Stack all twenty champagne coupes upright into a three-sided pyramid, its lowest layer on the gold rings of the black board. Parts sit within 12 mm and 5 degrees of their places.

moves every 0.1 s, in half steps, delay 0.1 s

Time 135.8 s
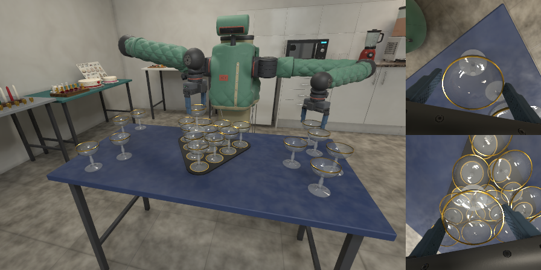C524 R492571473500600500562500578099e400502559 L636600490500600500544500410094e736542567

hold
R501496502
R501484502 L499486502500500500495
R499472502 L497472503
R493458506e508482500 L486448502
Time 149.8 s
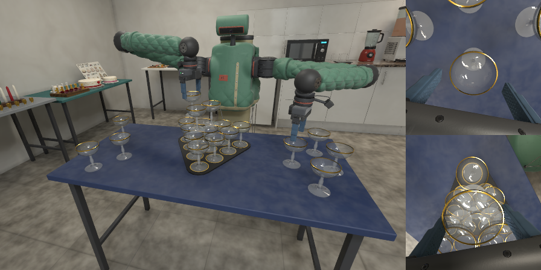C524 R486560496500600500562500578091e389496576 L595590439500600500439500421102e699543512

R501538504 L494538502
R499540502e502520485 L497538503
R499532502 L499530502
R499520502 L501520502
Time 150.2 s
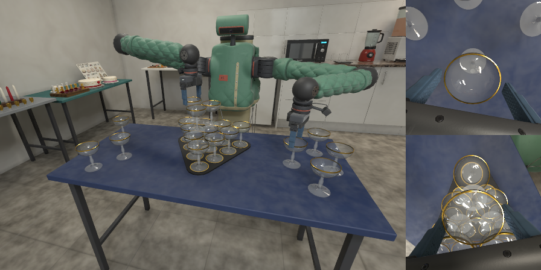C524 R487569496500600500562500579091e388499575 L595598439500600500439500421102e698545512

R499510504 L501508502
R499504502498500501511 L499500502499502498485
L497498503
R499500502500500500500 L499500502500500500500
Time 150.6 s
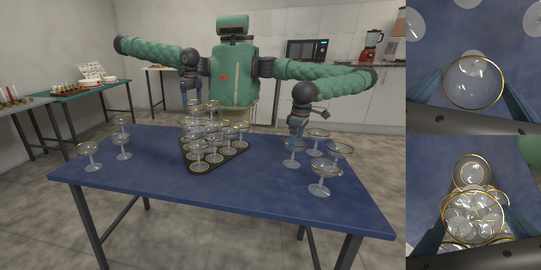C524 R487571496500600500562500579101e388500574 L595600439500600500438500422091e698546512

hold
R499496502 L499498502
R498484501 L499490502500500500495
R498470501 L495476504
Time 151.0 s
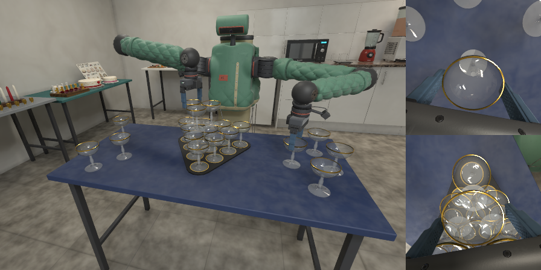C524 R487571496500600500562500579102e388500574 L595600439500600500438500421091e698547512

R494452502 L483454507
R483440499500498500500 L465438514
R455448488500492500500e492492517 L445430520
R429466477500484500500e483506521 L430428524e451478462
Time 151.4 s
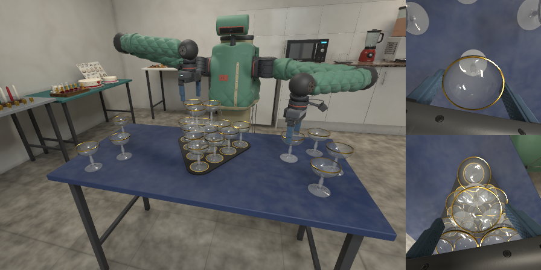C524 R484561495500600500561500579102e388497576 L590592441500600500438500422091e697544510

R405488467500474500500e474526524 L419430528e444476458
R396506464500466500500e473536520 L417434528e440476457
R391522463500464500500e472544519 L415440529
R396528464498464501500e477540515 L415442531
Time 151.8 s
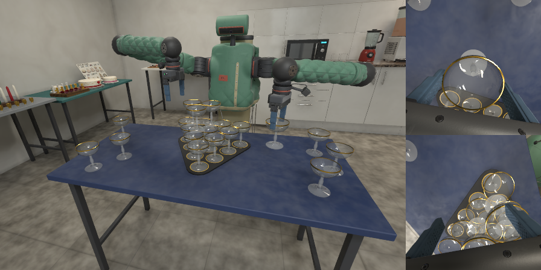C524 R465560488500600500544500590102e383500583 L574578446500600500438500421091e687539503

R396532464498462501500 L412446534
R398534465500462500500 L412450534
R398540465500464500500 L409454532
R398544465498464501500 L405458532
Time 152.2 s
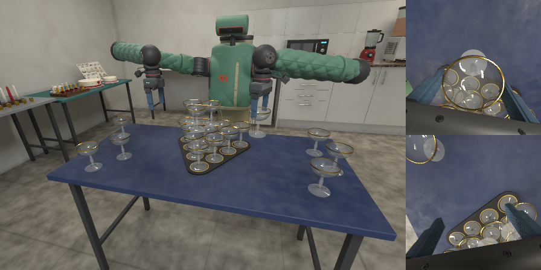C524 R443567480500600500519500598102e377508587 L556568452500600500438500421091e675534496

R401546466498464501500e493534498 L404462534e414480460
R403546466499464502500 L406466534e411478465
R403546466499462502500 L404472534
R407548467498462501500 L406482534
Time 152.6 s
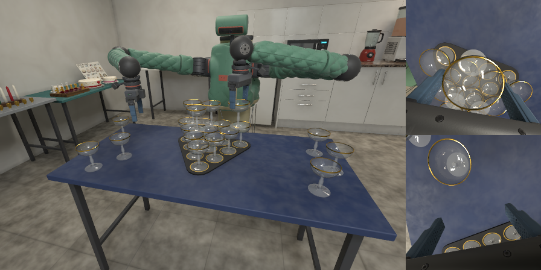C524 R422578472500600500493500600102e374515590 L535561459500600500438500421091e658529489

R414548469500462500500 L413488531
R427542471501464502500 L429494527
R448530480499470502500 L450498521
R472516489498478501500 L472498512
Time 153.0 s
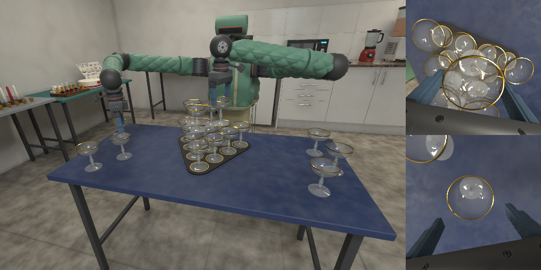C524 R405588466500600501467500594102e373522589 L518560465500600500438500422091e642527484

R488504495498486501500 L490496507
hold
hold
hold
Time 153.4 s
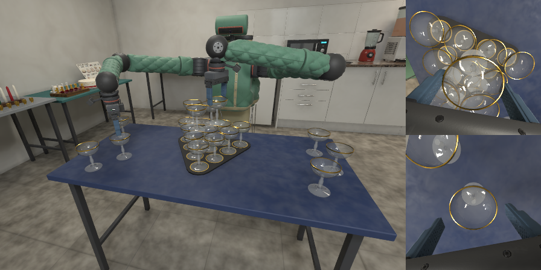C524 R402590465500600500459500591102e373524589 L515560466500600500438500421091e639527483

hold
hold
R504494501
R506494500
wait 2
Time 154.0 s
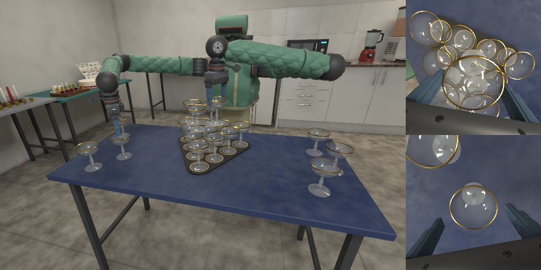C524 R402590464500600500459500591102e373524588 L515560466500600500438500421091e639527483

hold
R503510503e508506483 L502512501
R503526503e508508483 L505528503
R503536503e507518481 L505540503
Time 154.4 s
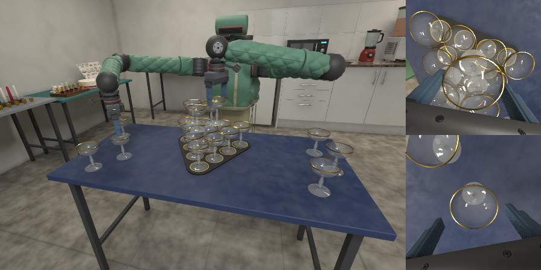C524 R402591464500600500459500591102e373524588 L515561466500600500438500421091e639528483

R502538501 L504540501
R502532501 L502532501
R501520502 L502518501
R502506501 L503508503
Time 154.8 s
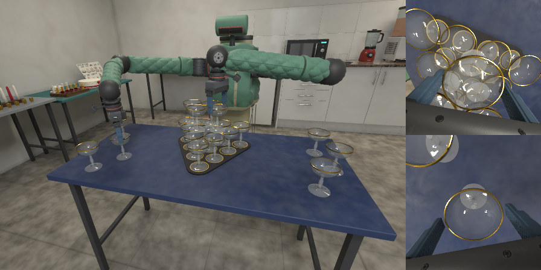C524 R402599464500600500459500591102e373526588 L516569465500600500438500421091e640532483

R503502503500502500485 L503504503500500500511
hold
R502500501
hold
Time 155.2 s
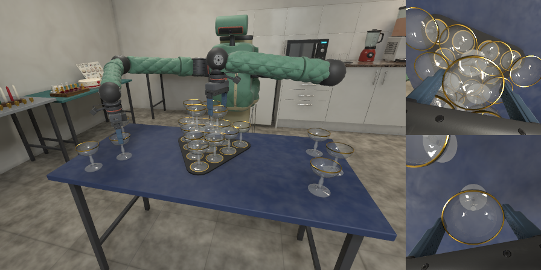C524 R403600465500600500460500592091e373527588 L516571466500600500438500421097e640533483

R502498499 L502496499
R502490499500498500495 L502486501
R504478501 L502472501
R511454501 L509454502e492476500
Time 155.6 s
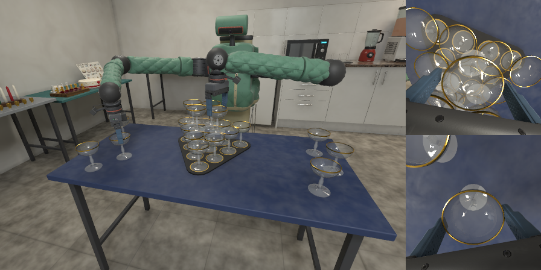C524 R403600465500600500460500592091e373527587 L516571466500600500438500421102e640533483

R523436500 L520442503e503472503
R544422495498498501500 L546450501
R564424492500494500500 L575472501
R578430488501488502500 L599494496
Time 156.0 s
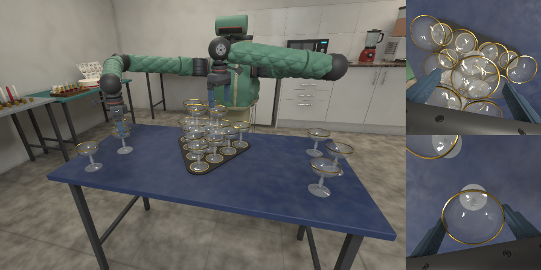C524 R407590464500600500459501591091e374523587 L520561466500600500438500422102e643527484

R583436486500484500500e532474451 L613508496
R586444488500482500500e532476453 L616520498
R588446487500480500500e536478450 L614522498
R592452488500478500500e538486445 L612528499
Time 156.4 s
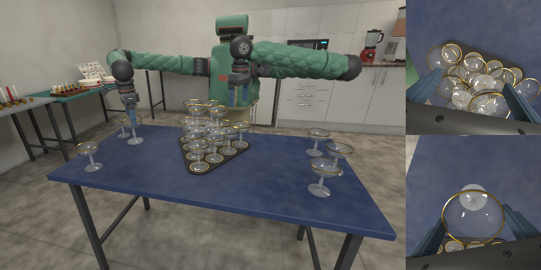C524 R423577461500600500450500587091e379516581 L541562465500600500438500422102e663530490

R594456487500478500500e541482447 L612530499
R594460487500478500500 L612532499
R594460487500478500500 L612532497
R596462487500478500500 L612532499
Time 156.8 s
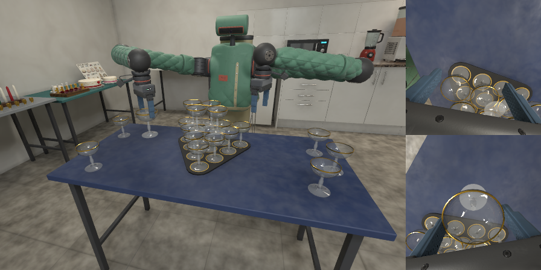C524 R442568458500600500437500578091e386511572 L564569464500600500438500422102e683535501

R596464485500478500500 L612532499e578518561
R594470487500478500500 L608532500e574518562
R594472487499480498500 L608532498e568516563
R596474487499478498500 L608534498
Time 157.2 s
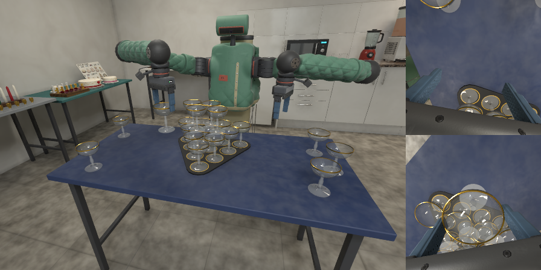C524 R462562455499600500425499567091e395508562 L588576463500600500438500422102e702539515

R596478487500478500500e562494442 L608534500
R598480486500478500500e566490441 L610530499
R594486487500480500500e565496444 L608530500
R584496488499480498500 L599526498
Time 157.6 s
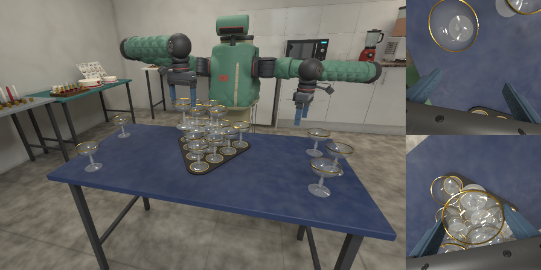C524 R483557451500600500416500554091e406504552 L611584463500600500438500422102e716541531

R568504491499482498500 L585522498
R540512495499488498500 L558514500
R518514499498490501500 L536506502
R502506501 L515500502
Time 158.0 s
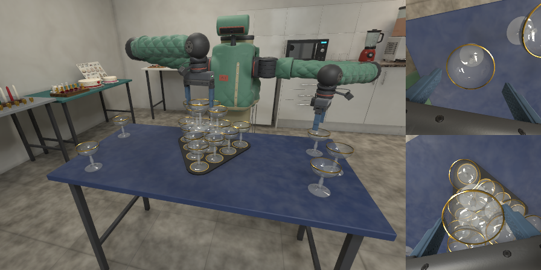C524 R498559449500600500410500543091e414505545 L629590462500600500438500422102e725543543

R499500502500498500500 L505498503
R499496502
hold
hold
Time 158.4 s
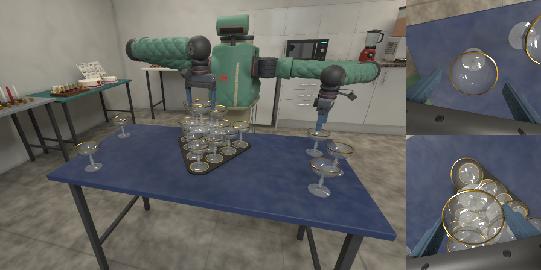C524 R498560449500600500409500541091e414506544 L631590462500600500438500422102e726543545

hold
R497496503 L496496501
R493496506 L494494502
hold
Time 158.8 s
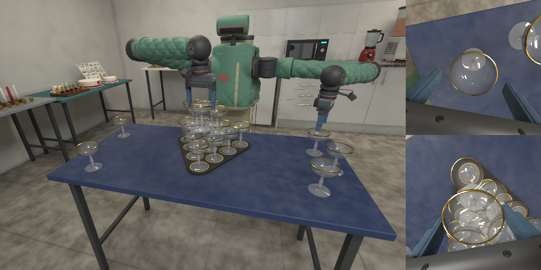C524 R498560449500600500409500541091e414506544 L631590462500600500438500422102e726543545

L497496503
hold
hold
R501510502 L499510502
R501526502 L499524502
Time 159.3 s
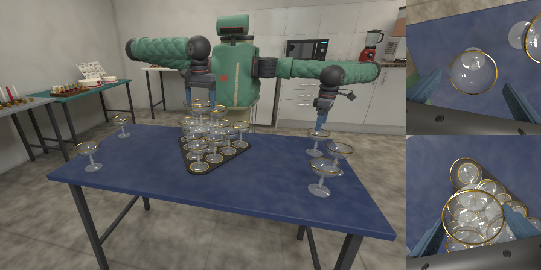C524 R498560449500600500409500541091e414506545 L631590462500600500438500422102e726543545

R499538502 L499536502
R499540502 L499538502
R499532504 L499530502498500501500
R499520504e509512489 L499520504
